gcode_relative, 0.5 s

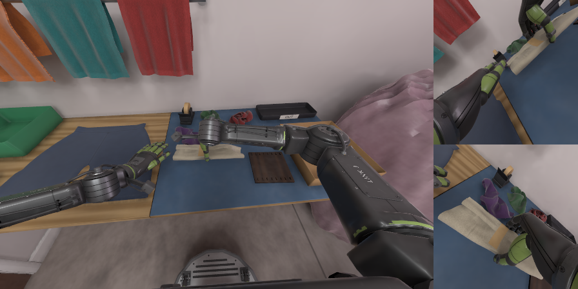R 512 19 877, -1 0 -100, 100 4 -1, 63, tips 15 4 124, 21 83 125, 4 82 125, -13 81 122, -28 90 109. L 436 211 867, 29 -8 -95, -93 23 -30, 30, tips 56 -104 74, 26 -144 97, 4 -154 102, -18 -145 97, -40 -125 83. Base. Head -3 46. Camera 103 -2 1343, 69 -4 -72, -5 -100 0

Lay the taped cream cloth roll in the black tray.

T1 G91 G1 X0.0 Y0.0 Z0.0 A0.0 B0.0 C0.0 S48.4
T2 G91 G1 X0.0 Y0.0 Z0.0 A0.0 B0.0 C0.0 S29.1
M100 (base) 13.2 -17.0 0.0
